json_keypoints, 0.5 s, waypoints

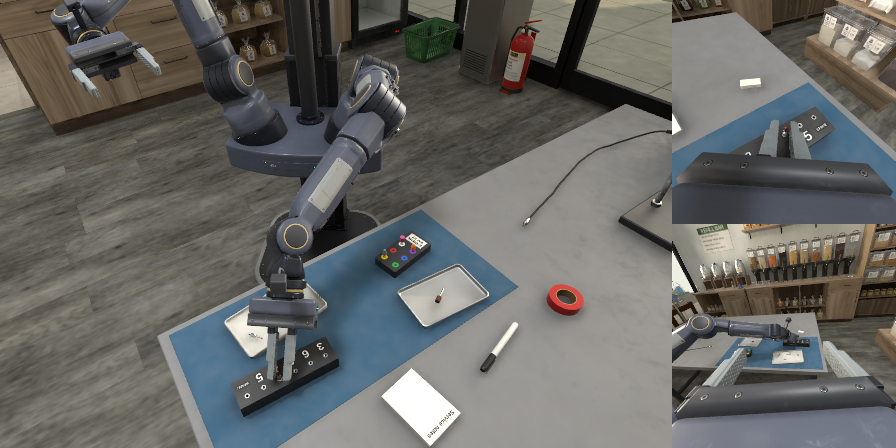R 443 -246 378, 64 74 -22, 75 -66 -3, 110. L 826 94 49, 79 1 -62, 2 -100 0, 15. Camera 1159 259 701, -73 -12 -68, -12 99 -4
{"right": {"points": [366.7, -334.3, 404.2, 394.0, -202.9, 379.5, 492.1, -288.1, 376.2]}, "left": {"points": [732.0, 92.0, 123.2, 826.8, 76.5, 49.2, 826.2, 111.1, 49.4]}}

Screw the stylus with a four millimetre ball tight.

{"right": {"points": [366.8, -335.1, 404.0, 394.1, -203.7, 379.3, 492.1, -289.0, 376.1]}, "left": {"points": [744.2, 44.4, 123.1, 833.7, 78.4, 49.3, 819.6, 103.4, 49.3]}}
